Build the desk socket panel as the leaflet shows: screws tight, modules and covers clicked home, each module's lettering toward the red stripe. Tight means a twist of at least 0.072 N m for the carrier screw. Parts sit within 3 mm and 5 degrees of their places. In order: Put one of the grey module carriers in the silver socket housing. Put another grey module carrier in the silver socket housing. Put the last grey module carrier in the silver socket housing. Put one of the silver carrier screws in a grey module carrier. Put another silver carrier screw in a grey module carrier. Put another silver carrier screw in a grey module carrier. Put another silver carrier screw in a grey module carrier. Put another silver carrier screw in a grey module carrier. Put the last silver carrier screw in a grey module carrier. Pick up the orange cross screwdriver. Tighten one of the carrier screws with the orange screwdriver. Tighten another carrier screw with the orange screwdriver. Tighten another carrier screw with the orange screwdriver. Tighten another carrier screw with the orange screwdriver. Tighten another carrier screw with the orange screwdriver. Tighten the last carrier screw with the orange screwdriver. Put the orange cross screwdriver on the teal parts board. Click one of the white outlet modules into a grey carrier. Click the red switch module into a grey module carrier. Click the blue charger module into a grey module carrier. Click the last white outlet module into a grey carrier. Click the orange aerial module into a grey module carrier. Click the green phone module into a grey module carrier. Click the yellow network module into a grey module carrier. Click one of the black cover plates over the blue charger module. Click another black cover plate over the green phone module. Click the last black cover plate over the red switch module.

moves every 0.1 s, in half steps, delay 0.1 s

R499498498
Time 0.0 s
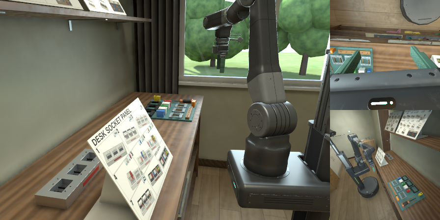C519 R572553568500600500493500400110e580471479

R499494498
R499482498e500482500
R501464497e500464500
R501452497e500456500
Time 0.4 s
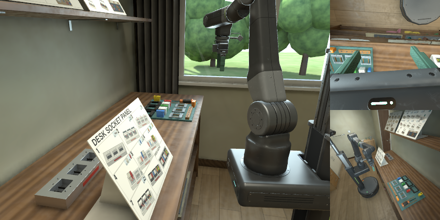C519 R572550568500600500493500400110e580469479

R501450497e500458500
R499452498e500458500
R499456498e500458500
R499464498e499460503
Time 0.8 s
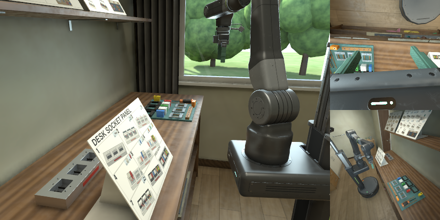C519 R572539568500600500493500400110e580460478

R499476498e497466504
hold
hold
hold
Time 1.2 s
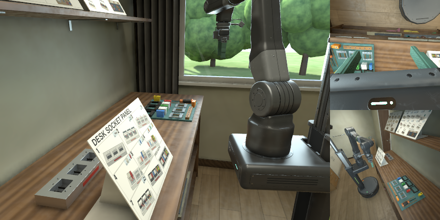C519 R572536568500600500493500400110e580453479

hold
hold
B500497498
B502487493
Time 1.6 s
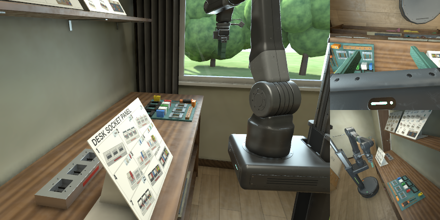C519 R572535568500600500493500400110e580453479

B505473484
B507459475
B507449470
B507447470
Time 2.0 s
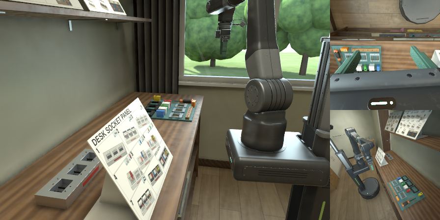C519 R578535583500600500488500401110e581453491

R502500499 B507452472
B506463477
B504477486
hold
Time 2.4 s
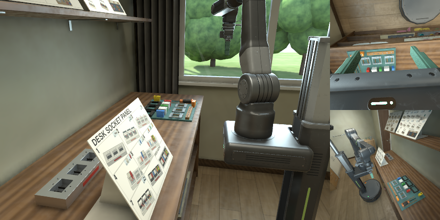C519 R588536605500600499480499402110e584453514

hold
hold
hold
hold
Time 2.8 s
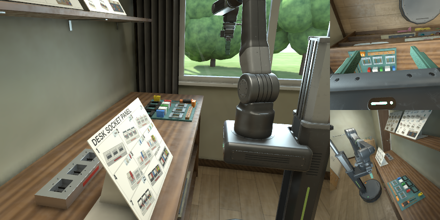C519 R588535605500600500480500402110e584453515

hold
hold
R483510508
R464524522
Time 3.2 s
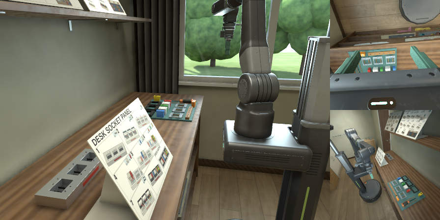C519 R588536606500600500479500402110e584453516

R440542540
R421554555
R412562562
R409562562
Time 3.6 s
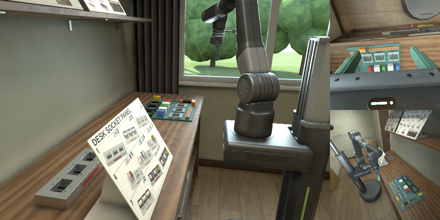C519 R574546616500600499480499402110e579458526

R407562563
R407564563
R409564562
R409562562
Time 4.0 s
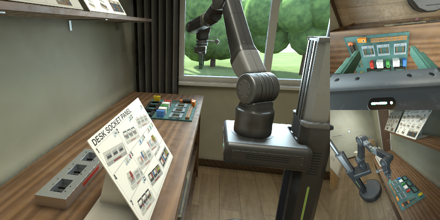C519 R553560630500600499480499402110e568469542

R415558560
R424554553
R445538537
R469520521
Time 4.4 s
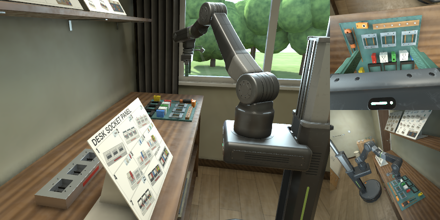C519 R535573643501600499480499402110e556485556

R489506508
R498500501
hold
hold
hold
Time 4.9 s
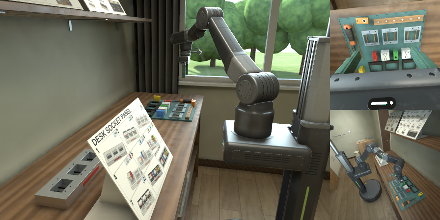C519 R532575645500600500480500402110e554490558

hold
R502496496
R504496495
R504496495
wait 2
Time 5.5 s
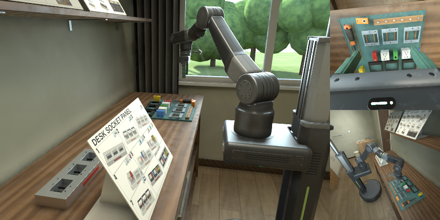C519 R533575645500600500480500402110e554489558

R508498484500534500460
R513498470500566500460
R516496468501576502460
R513498475501576502460
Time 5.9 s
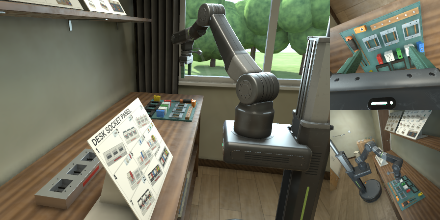C519 R534575641500600500450500414093e555486556

R509498488500576500480
R502498503499576498500
R493498533500576500500
R486500561500576500500
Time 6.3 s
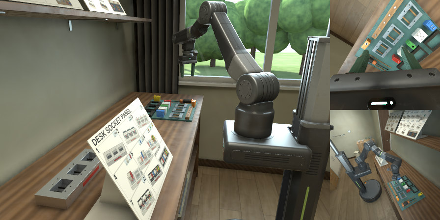C519 R535575640500600500410500455062e556484554

R479506579500572500500
R475512587500568500500
R478538577501556502500
R483574561501540502500
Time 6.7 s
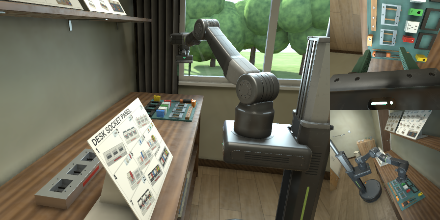C519 R530577658500600500400500507062e552502567

R491604534501520502500
R498622511
R502624499
R500622497
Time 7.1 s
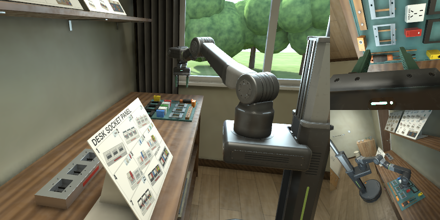C519 R529601665500600500402500520062e549524575

R500596497500500500500
R502564499
R503530498
hold
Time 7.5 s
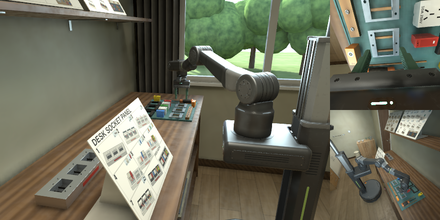C519 R529620665500600499402500520062e548535578

R500496497
hold
hold
hold
R503520498
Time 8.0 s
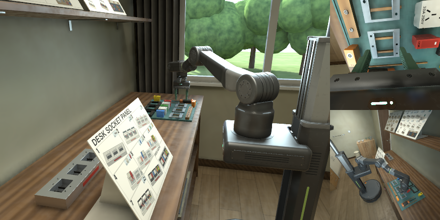C519 R528621665500600500402500520062e548535578

R503540498
R502546499
R502534499
R500518497
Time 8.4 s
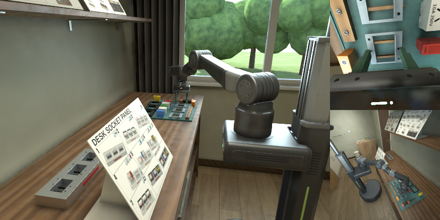C519 R529629665500600500402500520062e547540579

hold
hold
hold
R503498498502500499460
R503496498502500499460
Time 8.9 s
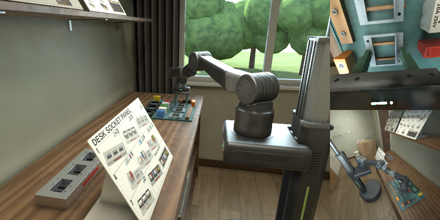C519 R529630665500600500402500520062e547542579

R502496496500500500460
R500498497
R502498499500500500460
R500498497500500500490
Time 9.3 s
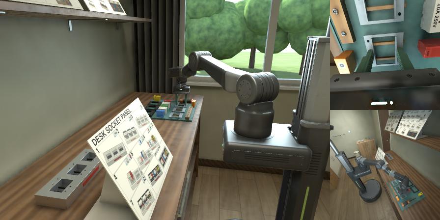C519 R529630665500600500402500520050e547542579

R502474496501500502490
R502430496501500502490
R489412473
R464436429
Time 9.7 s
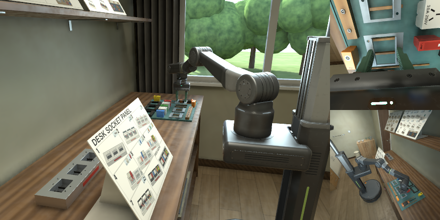C519 R528621665500600501402499521050e548536578

R446464396
R438484382
R437496377
R437500377
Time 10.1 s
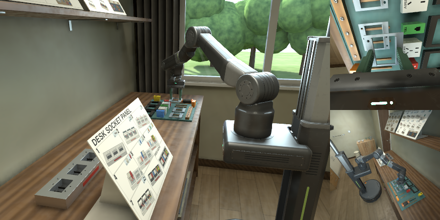C519 R514615639500600501402500520050e540507563

R437498377
R437498377
R437498377
R438498379
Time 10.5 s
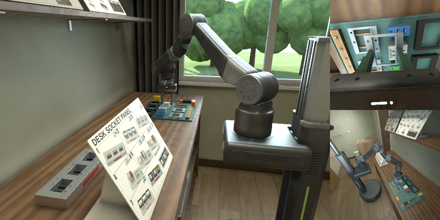C519 R502615615500600501402500520050e533497552

R436498380
R435498378
R437498377
R437498377
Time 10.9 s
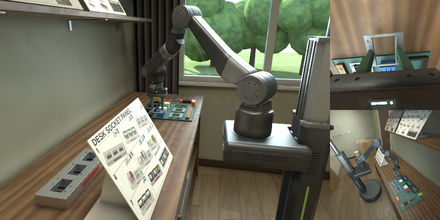C519 R486615586500600501402500520050e523488533

R436498380
R436498380
R437498377
R437500377
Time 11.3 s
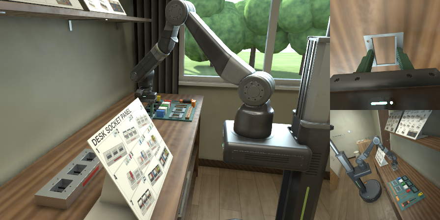C519 R473615562500600501402500520050e517486522

R436500380
R436498380
R436498380
R436498380
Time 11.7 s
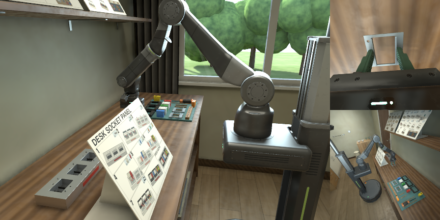C519 R459615536500600501402500520050e510485505

R438500379
R436500380
R436498380
R436498380
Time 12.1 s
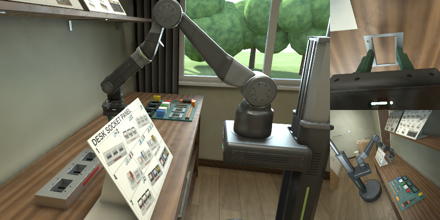C519 R444615509500600501402500520050e505488489

R436500380
R436502380
R444508394
R461520422
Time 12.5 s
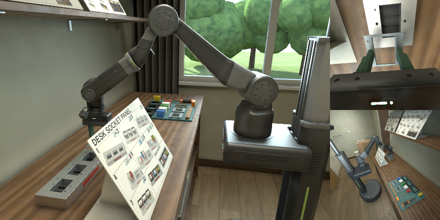C519 R430616483500600501402500520050e499494474

R475524454
R489512483
hold
R504498502
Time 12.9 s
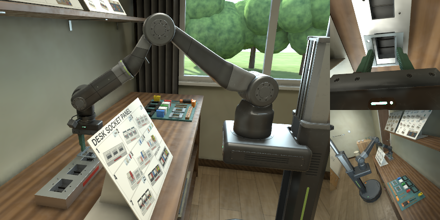C519 R425619474500600501402500520050e496501467

hold
R500504500
R497516500
R496522498
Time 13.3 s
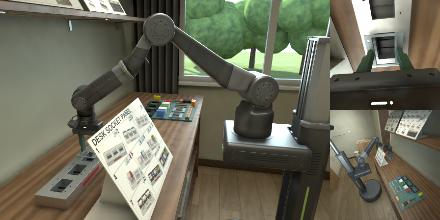C519 R425621474500600501402500520050e495502467

R499520498
R503512500
hold
hold
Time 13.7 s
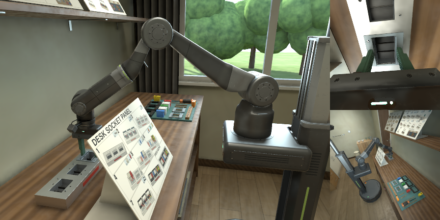C519 R424624473500600501402500520050e494504466

R503502500500500500512
hold
hold
hold
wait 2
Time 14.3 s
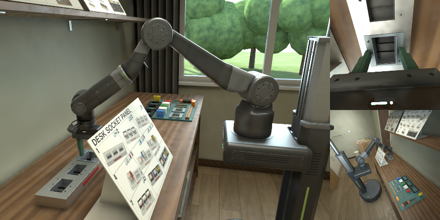C519 R424624473500600501402500520062e494505466

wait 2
R501484502
R504466509
R524458545
R544462584
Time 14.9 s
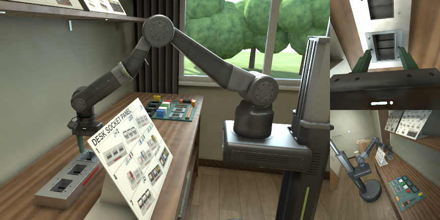C519 R425620475500600501402500520062e495502467

R556476610
R561490617
R563496618
R563498618
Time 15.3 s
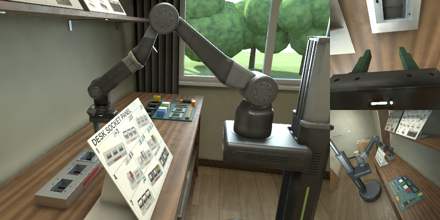C519 R437616499500600500402500520062e501493479

R564498617
R567498618
R567496618
R567498615
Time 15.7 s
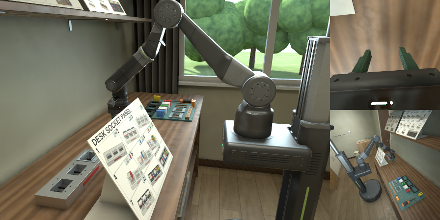C519 R451616525500600500402500520062e506488495

R569498613
R570498612
R572498611
R570500612
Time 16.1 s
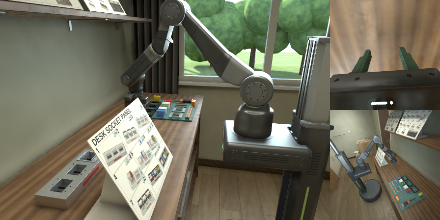C519 R466616550500600500402500520062e512486511

R570500612
R572500611
R574498610
R572498611
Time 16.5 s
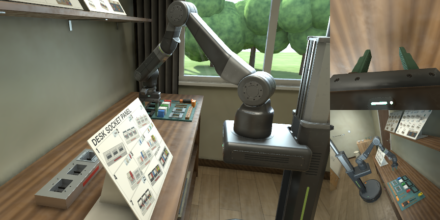C519 R482616575500600500402500520062e519486526

R572498611
R574498610
R574498610
R572498608
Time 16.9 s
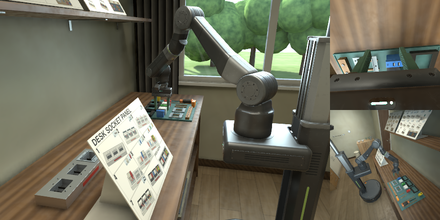C519 R500616603500600500402500520062e531491545

R572500608
R574498610
R574500610
R569504603
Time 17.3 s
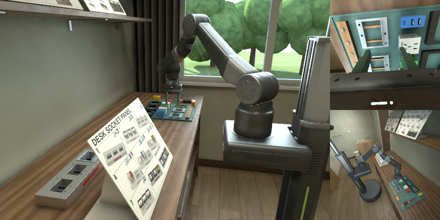C519 R514616625500600500402500520062e537497555

R553516580
R536524551
R517516522
R506504505
